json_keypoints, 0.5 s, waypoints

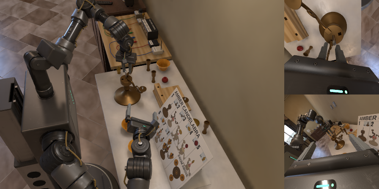R 426 -105 336, 25 97 -7, 87 -26 -42, 110. L 447 338 192, 1 -1 -100, -87 48 -1, 26. Base. Camera 251 -832 1215, 16 67 -72, 97 -24 -1
{"right": {"points": [396.2, -221.2, 343.9, 369.8, -88.6, 362.6, 483.1, -122.1, 308.4]}, "left": {"points": [446.5, 338.9, 312.5, 427.3, 349.1, 192.3, 467.1, 327.1, 192.7]}, "base": [0.0, 0.0, 0.000]}

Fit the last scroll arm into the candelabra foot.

{"right": {"points": [396.1, -221.4, 344.0, 369.6, -88.8, 362.7, 483.0, -122.3, 308.5]}, "left": {"points": [461.0, 324.0, 367.5, 438.7, 325.9, 247.4, 484.0, 320.7, 247.6]}, "base": [-0.2, 0.0, 0.000]}
